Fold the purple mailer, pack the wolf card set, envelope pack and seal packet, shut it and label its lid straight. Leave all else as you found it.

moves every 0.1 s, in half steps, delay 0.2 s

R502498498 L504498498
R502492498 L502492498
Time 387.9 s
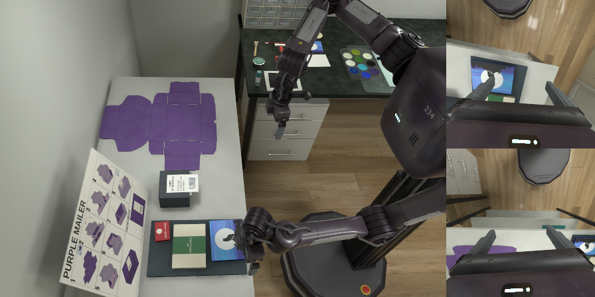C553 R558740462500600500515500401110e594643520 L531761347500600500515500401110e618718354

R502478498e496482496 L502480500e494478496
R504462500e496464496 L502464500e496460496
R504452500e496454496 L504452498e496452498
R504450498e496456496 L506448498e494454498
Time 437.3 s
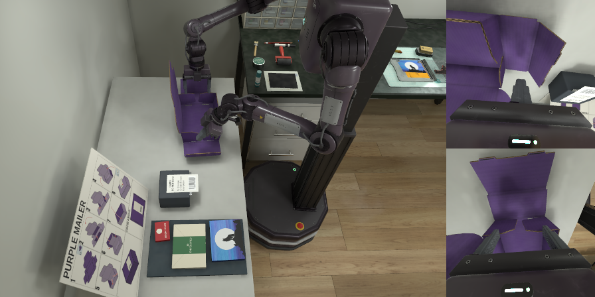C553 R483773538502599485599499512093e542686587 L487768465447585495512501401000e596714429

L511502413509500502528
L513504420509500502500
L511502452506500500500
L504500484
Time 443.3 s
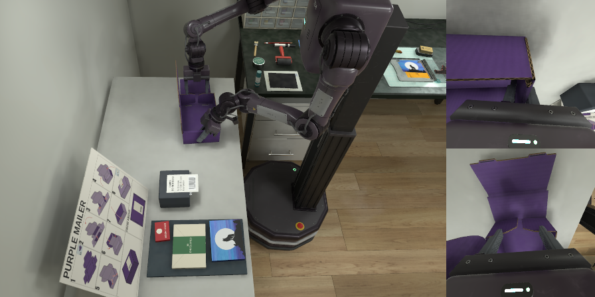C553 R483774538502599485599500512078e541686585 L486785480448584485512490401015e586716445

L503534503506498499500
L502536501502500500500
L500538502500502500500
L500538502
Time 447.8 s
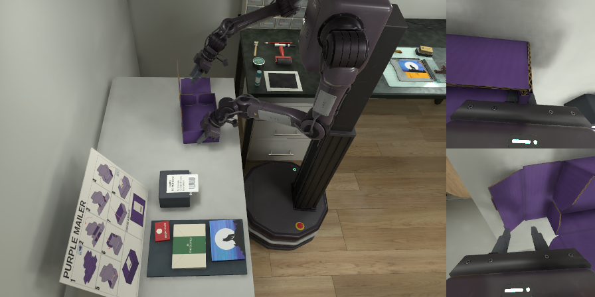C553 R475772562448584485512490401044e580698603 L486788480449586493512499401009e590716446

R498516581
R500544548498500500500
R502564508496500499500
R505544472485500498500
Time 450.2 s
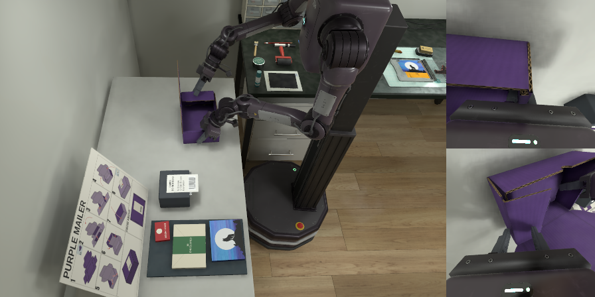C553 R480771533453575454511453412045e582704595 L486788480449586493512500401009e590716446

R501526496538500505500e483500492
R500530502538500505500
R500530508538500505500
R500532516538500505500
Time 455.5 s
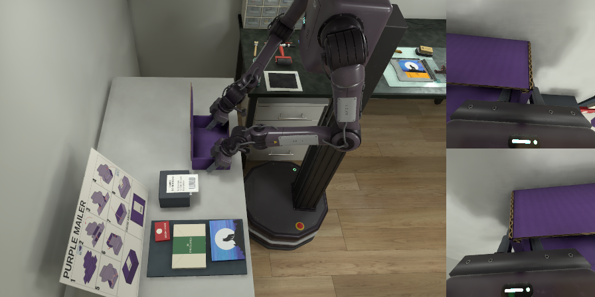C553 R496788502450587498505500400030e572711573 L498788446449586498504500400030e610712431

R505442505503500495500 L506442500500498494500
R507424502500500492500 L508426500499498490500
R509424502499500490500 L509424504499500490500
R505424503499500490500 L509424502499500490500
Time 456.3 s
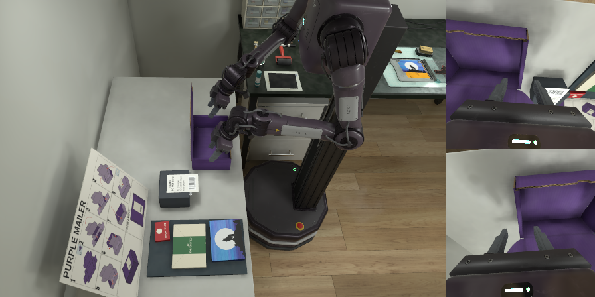C553 R498764502459591498505500400055e577712574 L500764446459591498505500400055e612711432

R500500502500500500500
hold
hold
hold
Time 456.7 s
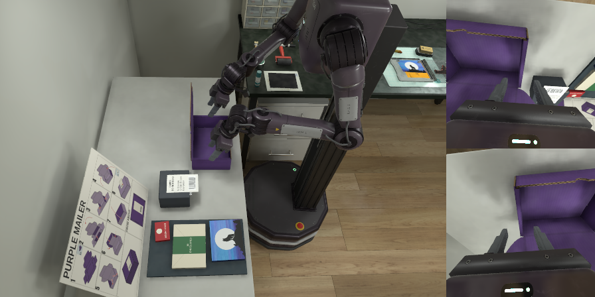C553 R498764502460591499505501400055e577712573 L500764446459591498505499400055e612711432

hold
hold
R501500504
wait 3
B500502500
B500509504
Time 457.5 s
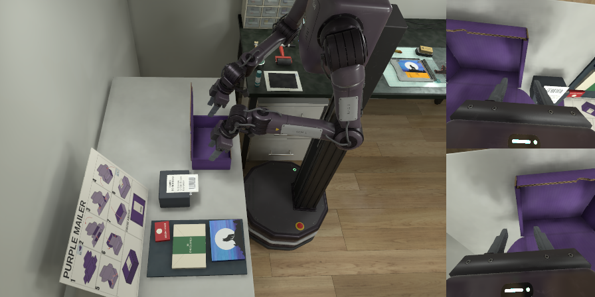C553 R498764502460591499505501400055e577712573 L500764446459591498505499400055e612711432

B499520510
L502500493502500500500 B498531516
B498540520
B498547523
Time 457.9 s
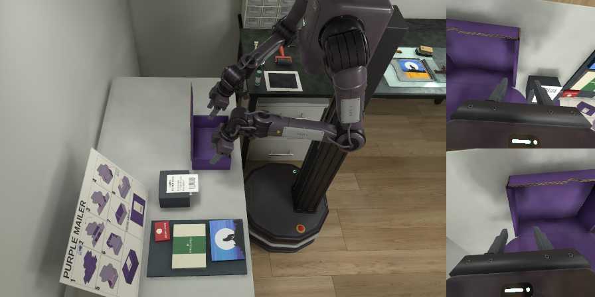C553 R498764496460591497507500400055e576712569 L501763440459591496506499400055e613711428

B498552525
L500498502 B497555528
B497556528
B497556528
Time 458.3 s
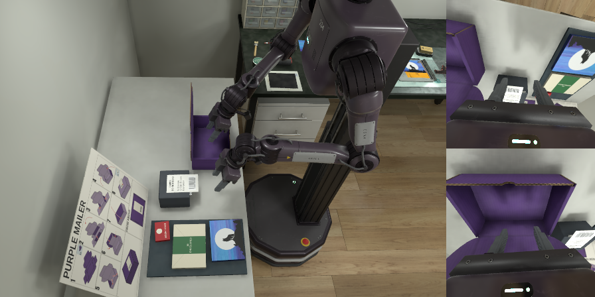C553 R498764465460591495514500401055e571712546 L506764409460591494514500401055e618711410

B497553526
B497548524
B498541521
B498532517
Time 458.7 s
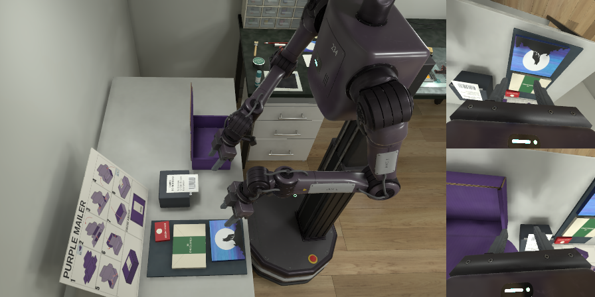C553 R502764431460591492522501402055e568712519 L514764376460591491522500402055e626711386

B499523511
B500513506
hold
hold
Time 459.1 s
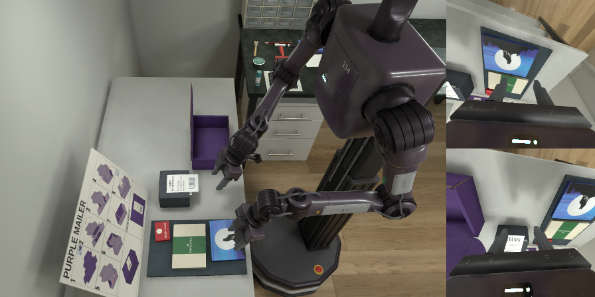C553 R506764414461591490526501404055e568712502 L520764359461591490526500404055e632711372

hold
hold
hold
hold
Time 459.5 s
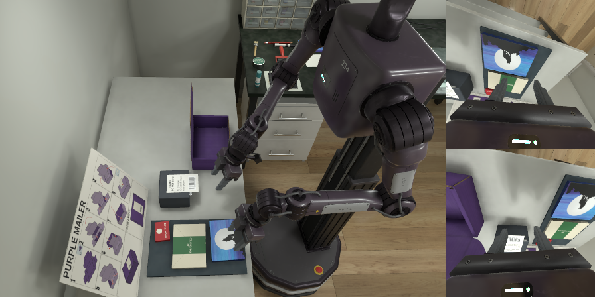C553 R505764414461591490527500404055e567712501 L520763360461591489526500404055e632711371

hold
hold
hold
R518498480500512500500 L491496464500512500500
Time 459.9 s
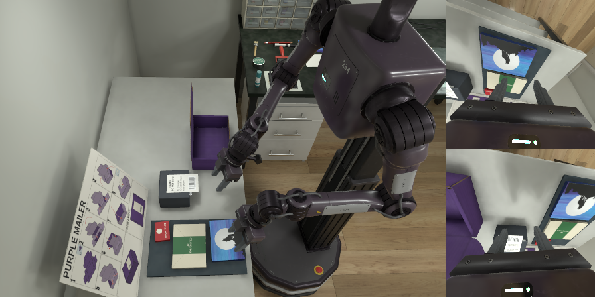C553 R506764413461591490527501404055e567712500 L520764359461591489527500404055e632711371

R531500457500524500500 L484500426500524500500
R533516447500526500500 L488518420500526500500
R527536449500522500500 L490538430500522500500
R519558460 L497560448
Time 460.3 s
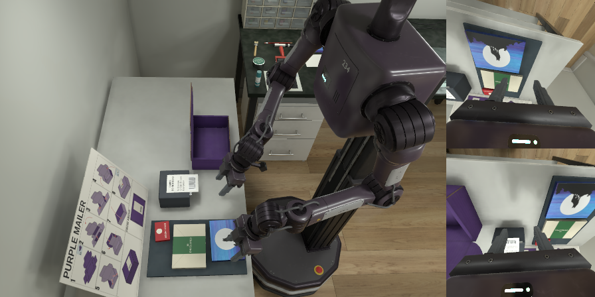C553 R510765408460591494515500401055e563711497 L518764349460591494515500401055e626713381

R509568474 L503570468
R504544490 L508544486
L504512498
R502498504498500500500
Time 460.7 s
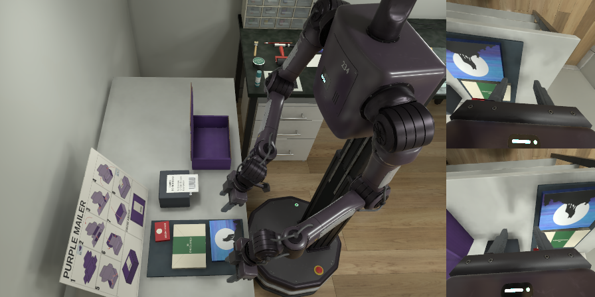C553 R512777399460592498508501400055e561711486 L517777339460592497508500400055e618715381

hold
hold
hold
R502498500 L502498502
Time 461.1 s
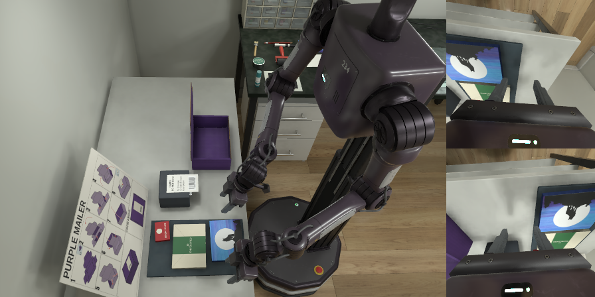C553 R512778400460591497508500400055e561711486 L517778339460591497508500400055e619715380

R502498500
hold
hold
R502528498 L502528506
R502554496 L502552510
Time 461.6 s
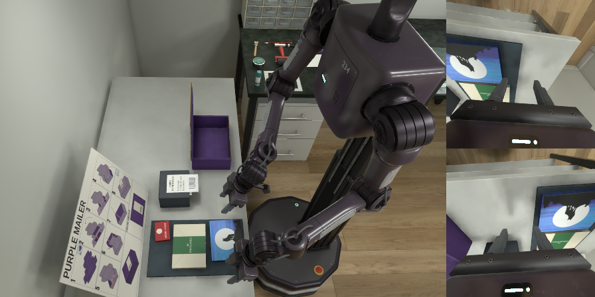C553 R512778399460591497508500400055e561711486 L517778339460591497508500400055e619715380

R502546496 L502546508
R502524496 L502524508
R504510492 L502508512
R504502492 L500500516
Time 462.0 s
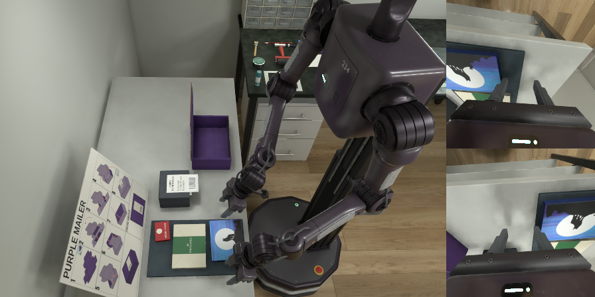C553 R512786398460591497508500400055e562712482 L517786340460592497508500400055e619715377

R502498490 L500498516
R502496490 L500498514
R502492492 L500492514
R502482492 L500482512
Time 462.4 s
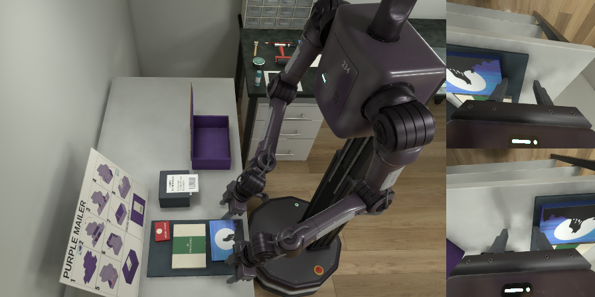C553 R513787397460591497508501400054e563711480 L517787342460591496509499400054e620715377

R502452492 L500456512
R502422494 L500428514
R502410494 L500414514
R502414492 L500420512
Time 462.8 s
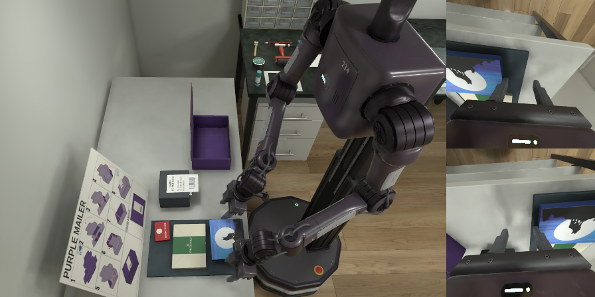C553 R513783396460592498508502400053e562711481 L517783342460591495509499400053e621715378

R504444492 L500450510
hold
hold
hold
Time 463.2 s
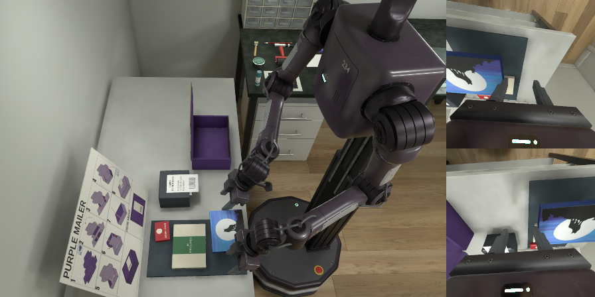C553 R513768397460591498507501400053e559710484 L517767342460592495509499400053e620715383

hold
L500498512
hold
L498498512e500502482
R502494492 Le507502458
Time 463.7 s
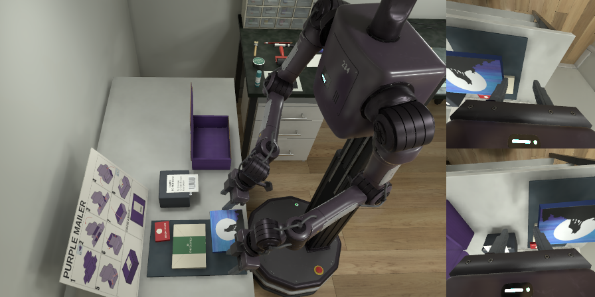C553 R513768396460591498507502400053e559710484 L517767342460592495509499400053e620715383

Le509498448
Le509496444
Le506494438
Le504490434
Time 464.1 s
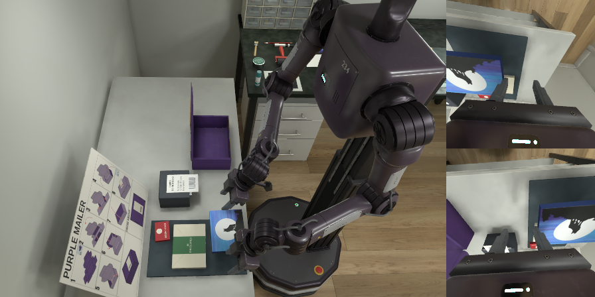C553 R512768396460592499507502400053e559710484 L517767342460591495509499400053e622715375

Le504486432
Le500484430
Le498480428
Le494474426
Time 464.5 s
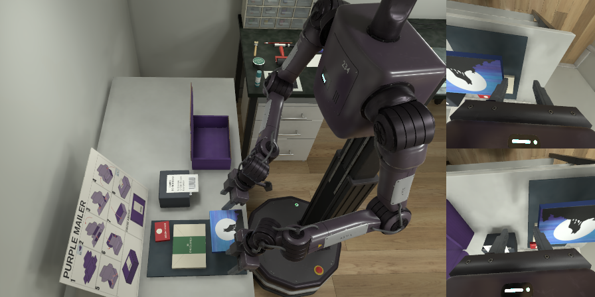C553 R512768396460592499507502400053e559710484 L517767342460591495509499400053e624712360

Le492468426
Le488464428
Le484462428
L502498512e480458430
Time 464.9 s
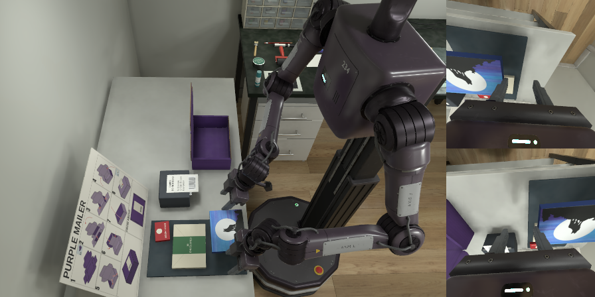C553 R512768396460592499507502400053e559710484 L517767342460591495509498400053e625706343

L502498512e476456437
R504492500 L500496518e473460447
R501484536496500500500 L495488554504504500500e471488479
R496478576496502500500 L490480594504506498500
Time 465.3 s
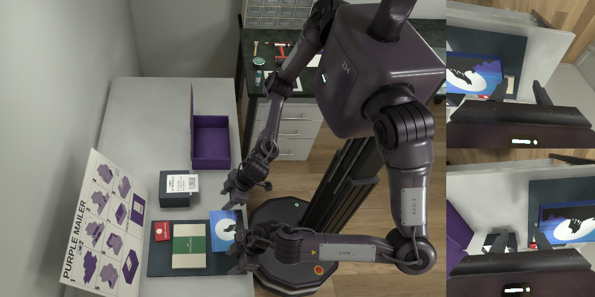C553 R512768396460592499507502400053e559710484 L517767342460591495509498400053e621696328

R492482596 L487484616
R488490600498500498500 L483492618
R486496596 L483496616
R486496594 L483496612504504498500
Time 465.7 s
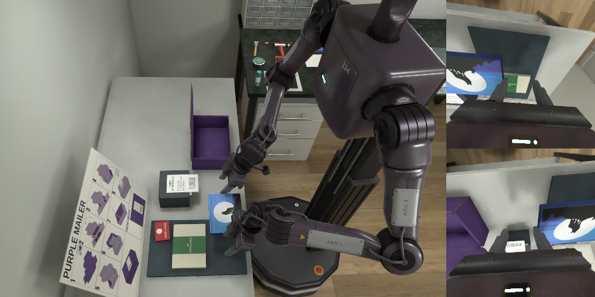C553 R511765414460592499506501400053e562711497 L514765359461592496508499400053e615698329

R488496594498500498500 L485498612
R488496594 L485498614
R488496596 L485496616504502500500
R486496596498500498500e582498518 L483496616
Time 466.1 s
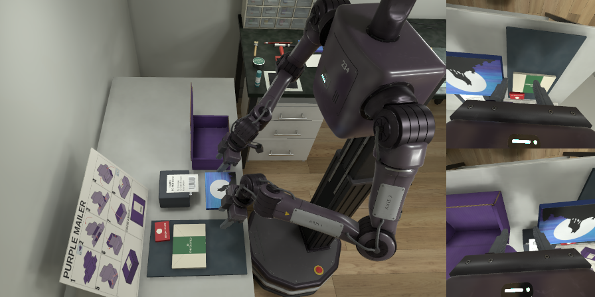C553 R507765436462593499505501400053e574711512 L510765381463593496507499400053e607706339

R486496596e584500498 L483496616502504500500
R486498594e582502482 L483496614504504498500
R486498594498500498500e573506466 L485494614
R488496594 L485494614504504500500
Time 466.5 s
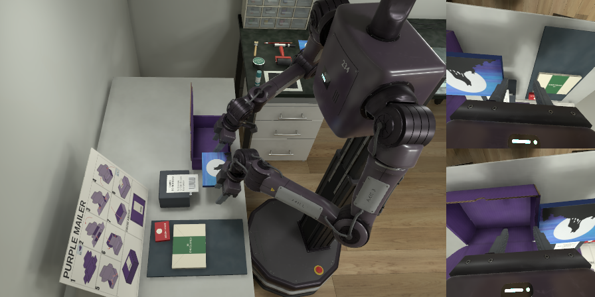C553 R504765459463593500505501400053e591710517 L506765404464593496506498400053e596710349

R488496596 L485494614504504500500
R486498596498500498500 L485496614
R488498596 L485496614504502500500
R488504590498500498500 L485502608504502498500
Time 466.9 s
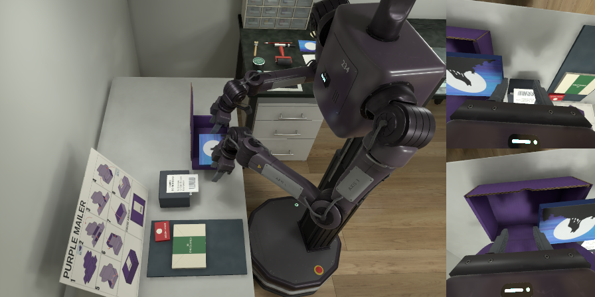C553 R500765481464593499504501400053e605711508 L503766427465594497505498400053e584711362

R492536566500500494500 L488530584504504494500e456482567
R495568540500500490500 L493562558504504492500
R498588516500498488500 L499584534506502490500
R502592498500498490500 L502590516506502490500
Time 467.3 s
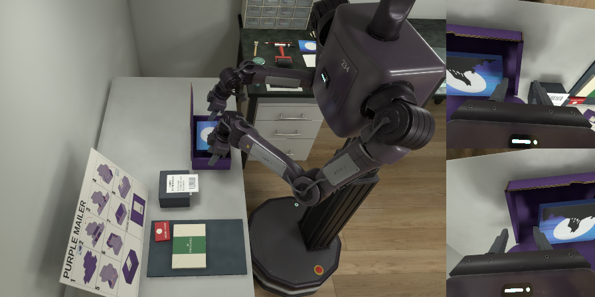C553 R497771500468595500503501400053e604714497 L499771445469595497505498400053e573708377

R504566490500500494500 L502562508
R504532490 L502528508e486490514
R504512490498498500500 L504510508
R504508490 L504508506
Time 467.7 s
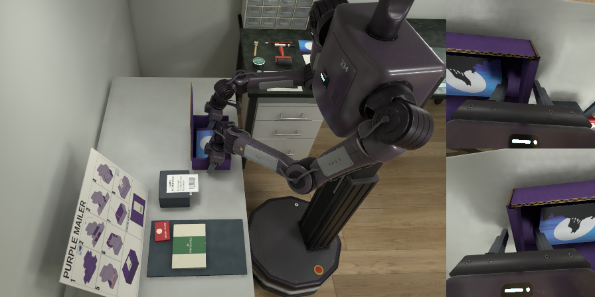C553 R497787502474597501503501400053e598714503 L499788447475597498504499400053e570706385

R500502498 L504504500
R500500506 L504500492
R500498506 L504500490
L502498494
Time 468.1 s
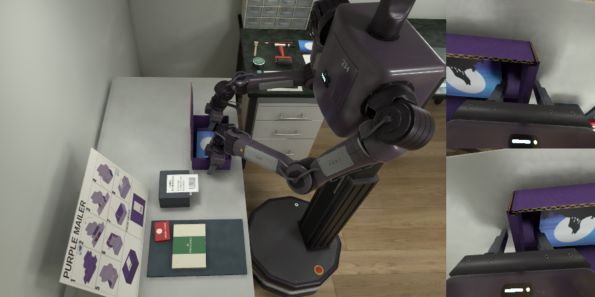C553 R497789502474597500504501400055e598713504 L499789447474597499504500400055e569705384

hold
R502498502
hold
hold
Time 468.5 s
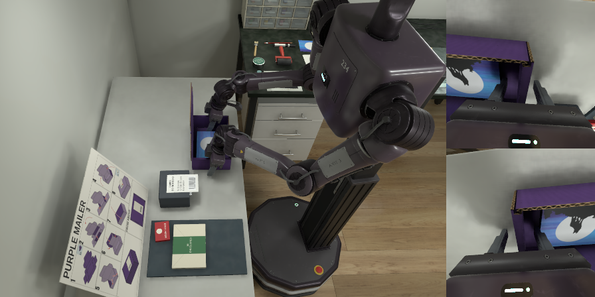C553 R497789503474597499504500400055e598714503 L499789446474597499504500400055e569705383

R502498498 L502498496
L504498496
L504498496
hold
hold
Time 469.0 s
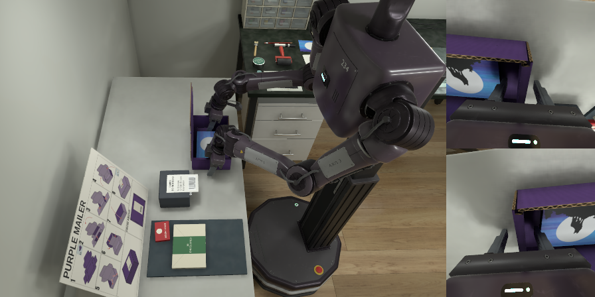C553 R497789503474597499504500400055e598714503 L499789446474597499504500400055e569706383

hold
R502454500500500506490 L502454500500500506490
R502410498500500512500 L502408498498500512500
R506394494498500514500 L504392494498500514500
R506402486498500514500 L506400484500500514500
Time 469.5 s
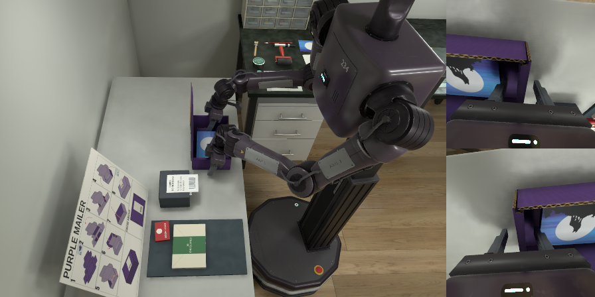C553 R497785503473596499504500400055e599713503 L499785446473596499504500400055e570706381

R503428454500500510500 L503430452500500510500
R500460422500500506500 L502462418
R500482404 L502486398498498502500
R502494398 L501496394
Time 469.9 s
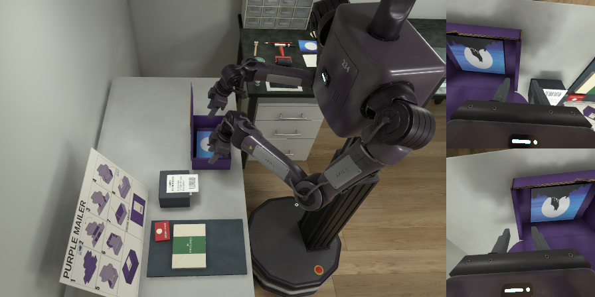C553 R498765499463593499503500400045e605713497 L500765441463593499503500400045e575708371

R503498396500500502500 L503500396500500502500
R504498398 L505500396
R506500398 L503500394
R506500398 L503500396
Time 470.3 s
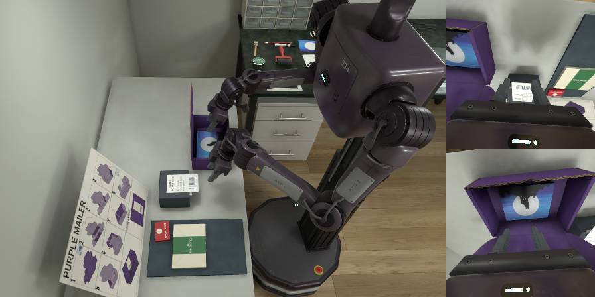C553 R497763477462592499503500400045e603711508 L500763419462593499504500400045e585710358

R503500396 L503500396500500502500e535492459
R503500396500498502500 L503500396
R504498398 L501500394
R504498398 L503500396
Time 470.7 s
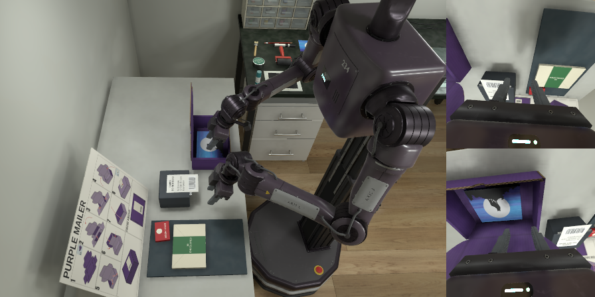C553 R498763455462592499503500400045e588711513 L500763396461592499504500400045e595709349

R506498398 L505498396
R506498398 L504498398498498502500e517480460
R504498398498500502500 L504500398e513476458
R504498398 L503500396e511476462
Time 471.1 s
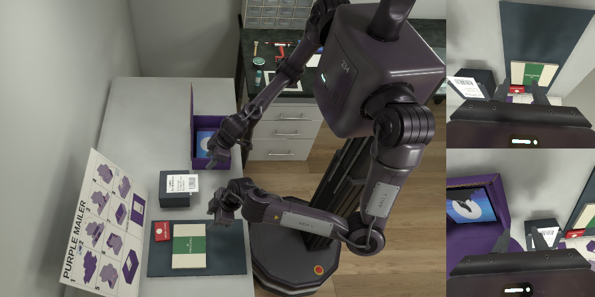C553 R498763432461592500504501400045e572712506 L501763372461592499504500400045e602707342

R504500400 L504500398
R502506404 L502504400
R494528418498498502500 L496526414500500502500
R482550436 L484550432
